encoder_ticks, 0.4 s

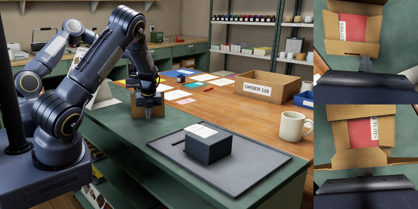R joints -18 49 2 93 -21 36 -24, 511 -8 14, 12 20 -97, 86 -52 0, 0. L joints 9 51 24 75 -36 67 -95, 560 153 39, -6 -10 -99, -86 51 0, 0. Torso joints 452. Base. Camera -141 -934 481, 57 75 -34, 79 -61 -2
1844,2606,2074,3101,1815,2463,1770,0,2148,2632,2323,2904,1639,2806,969,0,452,0,0,2048

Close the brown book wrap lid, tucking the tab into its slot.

1938,2569,2147,3184,1839,2296,1705,0,2149,2638,2319,2907,1635,2798,971,0,451,0,0,2048
